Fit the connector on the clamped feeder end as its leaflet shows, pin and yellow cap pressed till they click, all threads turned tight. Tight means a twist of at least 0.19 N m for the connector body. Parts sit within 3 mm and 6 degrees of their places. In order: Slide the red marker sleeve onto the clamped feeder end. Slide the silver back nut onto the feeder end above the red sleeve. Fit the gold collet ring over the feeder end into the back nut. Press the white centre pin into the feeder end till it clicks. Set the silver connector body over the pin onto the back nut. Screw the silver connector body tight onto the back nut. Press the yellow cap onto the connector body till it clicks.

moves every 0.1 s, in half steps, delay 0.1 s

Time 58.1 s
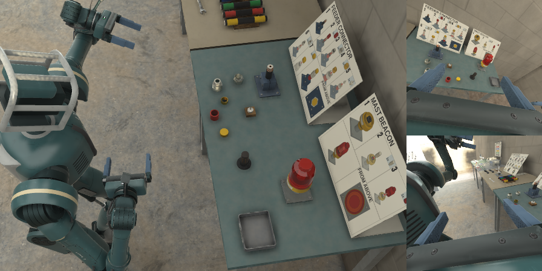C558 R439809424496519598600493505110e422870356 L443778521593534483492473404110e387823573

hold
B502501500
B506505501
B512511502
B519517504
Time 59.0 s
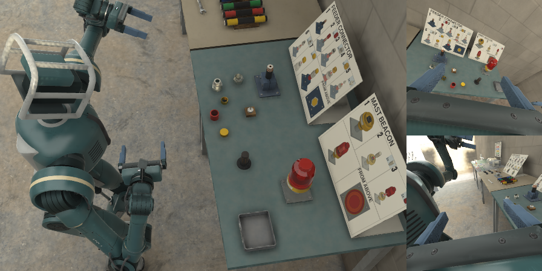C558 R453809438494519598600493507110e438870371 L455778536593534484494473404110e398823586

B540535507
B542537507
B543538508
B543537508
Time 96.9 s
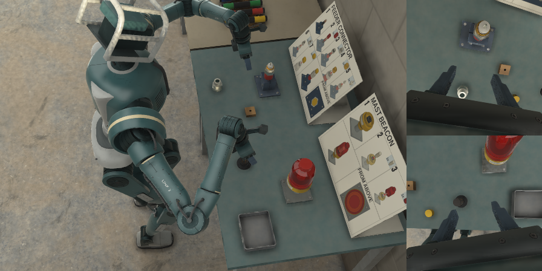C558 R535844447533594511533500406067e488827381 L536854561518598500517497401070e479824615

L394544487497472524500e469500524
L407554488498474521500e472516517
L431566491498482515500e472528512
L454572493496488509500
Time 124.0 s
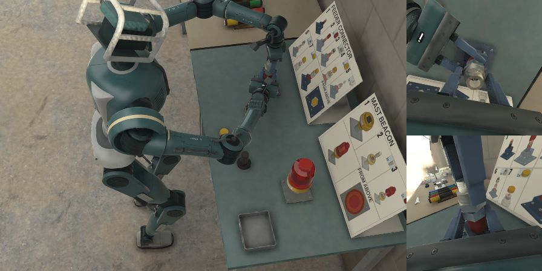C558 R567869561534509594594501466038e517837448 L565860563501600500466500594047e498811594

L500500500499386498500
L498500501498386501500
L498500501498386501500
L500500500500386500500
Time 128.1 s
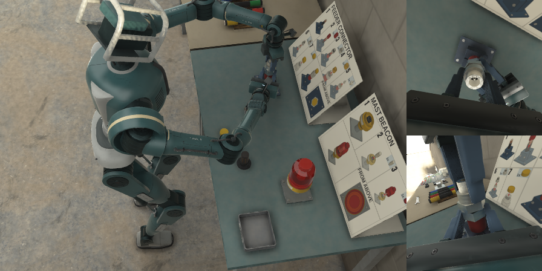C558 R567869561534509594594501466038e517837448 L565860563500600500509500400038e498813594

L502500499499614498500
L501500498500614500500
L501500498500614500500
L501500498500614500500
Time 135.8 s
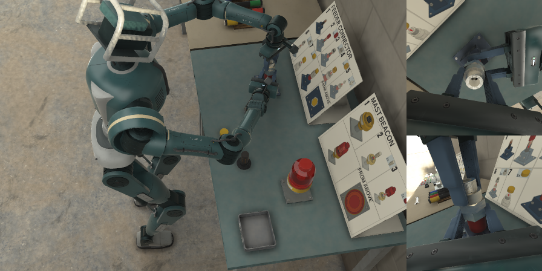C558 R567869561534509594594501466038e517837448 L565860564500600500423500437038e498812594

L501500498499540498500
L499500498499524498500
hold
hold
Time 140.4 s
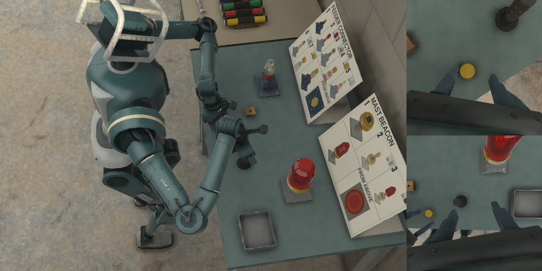C558 R535844447533594511533500406067e487823380 L517883500527594481442500418060e499833584

L506506505500500500491
L509516510
L512530511
L513538509
L508534506
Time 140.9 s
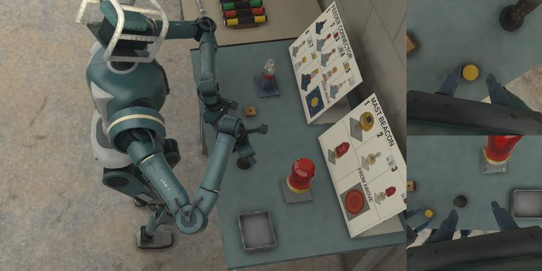C558 R535844447533594511533500406067e487823380 L519887502527594481442500418051e497835586

L502524501
L500512500
hold
hold
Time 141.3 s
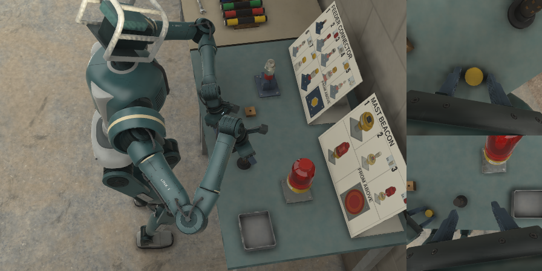C558 R535844447533594511533500406067e487823380 L519892502527594481442500418051e496837586

L500500500500500500471
hold
hold
hold
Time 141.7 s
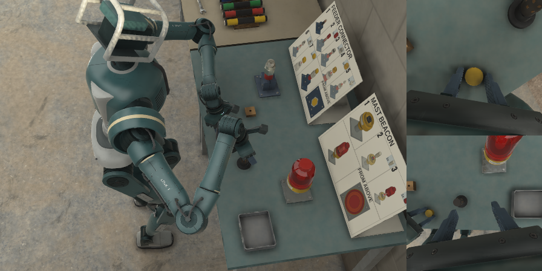C558 R535844447533594511533500406067e487823380 L519892502527594481442500418034e496837586

hold
hold
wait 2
L500484500
L501466502
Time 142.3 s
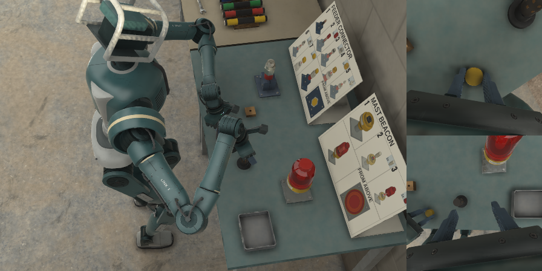C558 R535844447533594511533500406067e487823380 L519889502527594481442500418033e496836586

L507440510500496500500
L515420523501494502500e511450516
L524412541502492501500
L535418556502488499500
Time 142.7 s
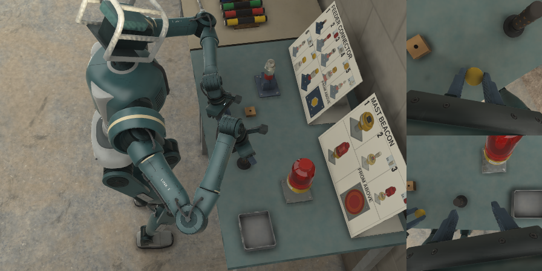C558 R535844447533594511533500406067e487823380 L522875507527595482445500416033e498827590

L545434570500482500500
L551448583500480500500
L555456588500480500500
L557460588502478499500
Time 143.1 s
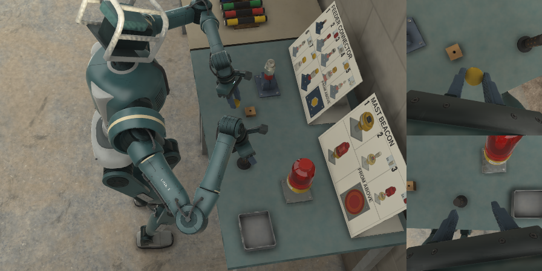C558 R535844447533594511533500406067e487823380 L532862523530594486457499410033e493820601

L557462588502478499500
L555462588502478499500
L555460590500478500500
L555462588501478502500
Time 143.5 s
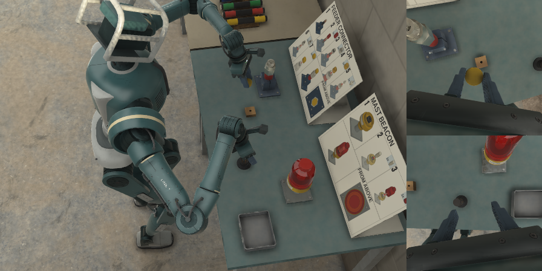C558 R535844447533594511533500406067e487823380 L544853542532594491473500404033e488816608

L557460588502478499500
L554462586502480499500
L546476572500482500500
L535492556500486500500
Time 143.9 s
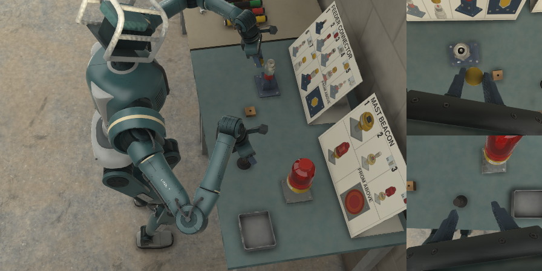C558 R535844447533594511533500406067e487823380 L556846561532595496489499401033e485812611

L520512532502492499500
L508524512
L501522502
hold
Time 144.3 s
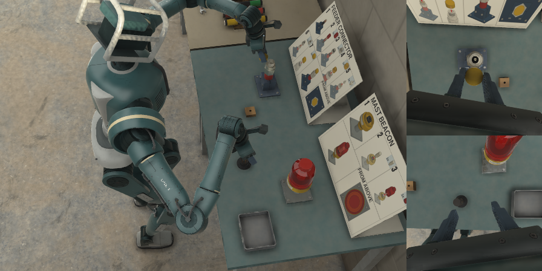C558 R535844447533594511533500406067e487823380 L558849564532595497491500400033e485813612

L500500500
hold
L502500499
L508500500
L516502497499500498500
L529502498499500496500
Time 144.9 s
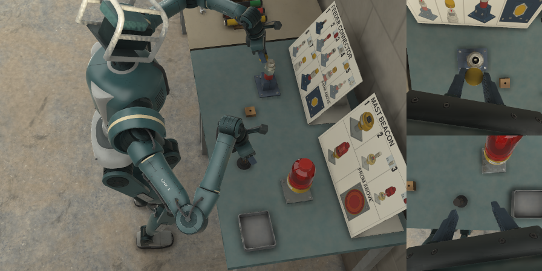C558 R535844447533594511533500406067e487823380 L559849564533595497491500400033e486813611

L535504498
L529506498498500499500
L518508497
L508508500
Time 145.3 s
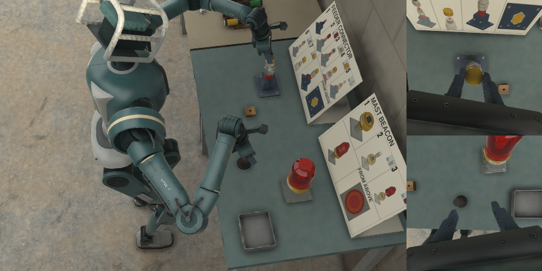C558 R535844447533594511533500406067e487823380 L565850563534594496491499400033e488814608

L502510499
L500512500
L500510500
L500506500
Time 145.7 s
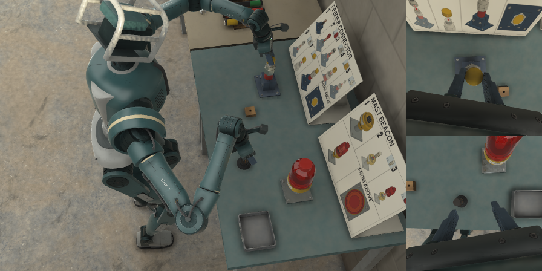C558 R535844447533594511533500406067e487823380 L566853563534594496491499400033e488815608

hold
hold
hold
L500506500
L500512500
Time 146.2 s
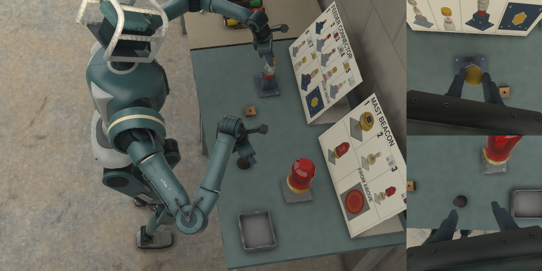C558 R535844447533594511533500406067e487823380 L566853563534594496491499400033e488815608

L500522500
L498526501
L498534501
L498540501
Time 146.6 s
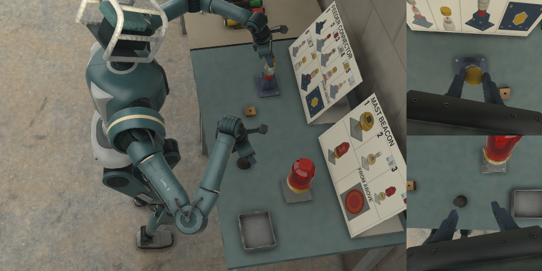C558 R535844447533594511533500406067e487823380 L566855563536593496491499400033e487816609

L498542501
L498538501
L498530501
L498522501
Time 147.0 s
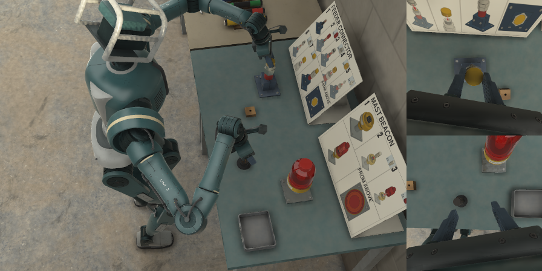C558 R534844447533594511533500406067e487823380 L566855563537593496491499400033e487817609

L498512501
L498506501
L498504501
hold
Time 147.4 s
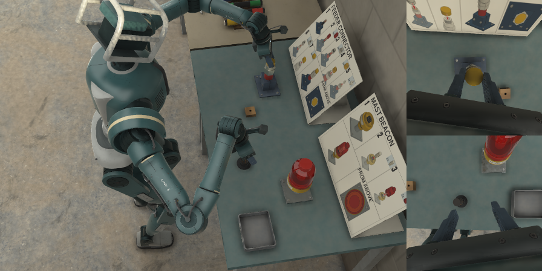C558 R535844447533594511533500406067e487823380 L566855563535594496491499400033e488816608

hold
L498504501501500502512
hold
L499502498
hold
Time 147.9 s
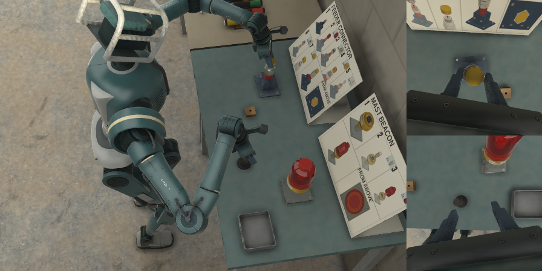C558 R535844447533594511533500406067e487823380 L566856563534594496491499400045e488816608

hold
hold
L498486501
L492470502500500500525e494482508
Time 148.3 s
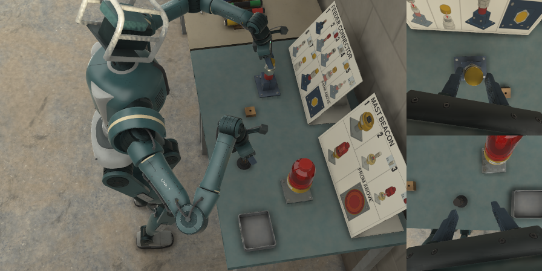C558 R535844447533594511533500406067e487823380 L566855563534594496491499400045e488816608

L478446504e491468513
L460432505
L437432506
L421442506
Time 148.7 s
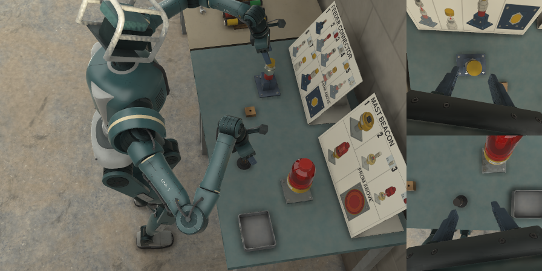C558 R535844447532594511533500406067e487823380 L559843564534594496491499400067e484810613

L415454508
L417464510
L437476506
L459484504
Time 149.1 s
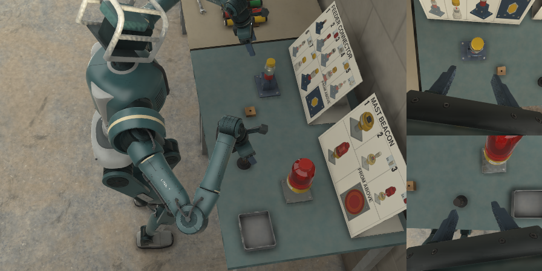C558 R535844447533594511533500406067e487823380 L541834566535594496491499400070e475807620

L482494501
hold
hold
L500500500
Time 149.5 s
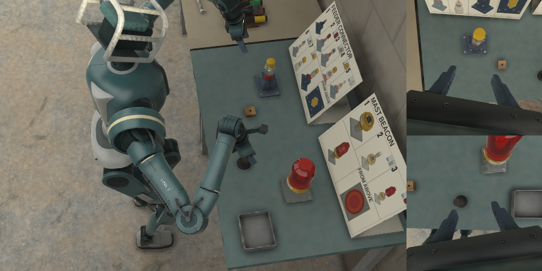C558 R535844447533594511533500406067e487823380 L538833566534594496491499400070e474807621

hold
hold
hold
hold
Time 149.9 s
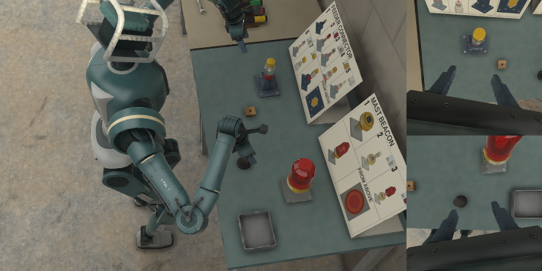C558 R535844447533594511533500406067e487823380 L538833566534594496491499400070e474807621

hold
hold
hold
hold
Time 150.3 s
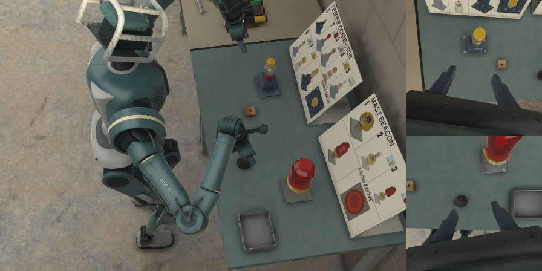C558 R535844447533594511533500406067e487823380 L538833566534594496491499400070e474807621

done
